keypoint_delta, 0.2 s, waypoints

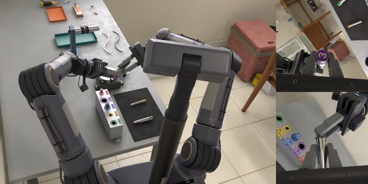R 13 856 1002, -78 50 -38, -61 -74 29, 22. L -14 866 969, 85 46 28, -53 72 45, 24. Camera 1120, 7 70 71, 100 -9 0

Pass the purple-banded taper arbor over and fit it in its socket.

R499500500509510497492489505 L500500500513483489488517510
